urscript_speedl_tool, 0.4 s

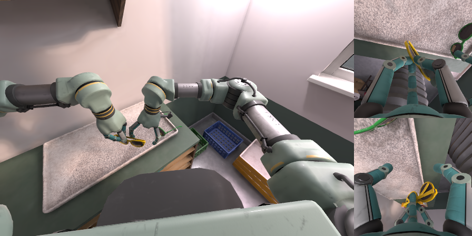R -144 464 300, -31 94 -14, -9 -17 -98, 95, tips 0 -56 147, 48 28 147, -48 27 146. L -230 428 260, 0 100 -1, 20 1 98, 1, tips 0 10 146, 6 -5 145, -6 -6 145. Base. Camera 598, 0 76 65, 100 0 0

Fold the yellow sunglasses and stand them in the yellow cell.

speedl(in_tool([0.010, -0.025, -0.015, 0.00, 0.00, 0.00]), a=5) # right
rq_move(82) # right
set_thumb([0.000, 0.000, 0.000]) # right
set_index([0.000, 0.000, 0.000]) # right
set_middle([-0.002, 0.003, 0.003]) # right
speedl(in_tool([0.002, -0.002, 0.001, 0.00, 0.00, 0.00]), a=5) # left
rq_move(252) # left
set_thumb([0.000, 0.000, 0.000]) # left
set_index([0.000, 0.000, 0.000]) # left
set_middle([0.000, 0.000, 0.000]) # left
set_base([0.000, 0.000, 0.000])
